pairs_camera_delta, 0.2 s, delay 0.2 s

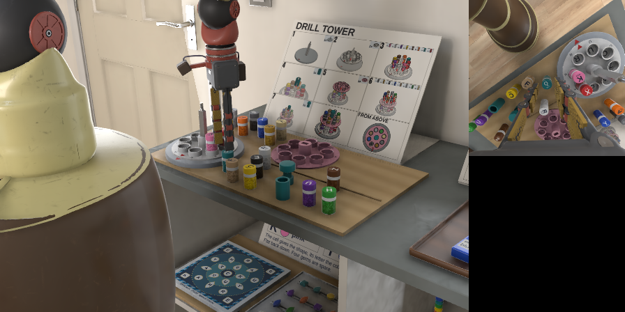R -18 -40 1256, 5 92 39, -24 -37 90, 36. Base. Camera 550, -5 -92 -40

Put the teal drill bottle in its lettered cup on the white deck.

position x=+2 y=+24 z=+10 | base forward=+0 left=+0 turn_left=+0.0
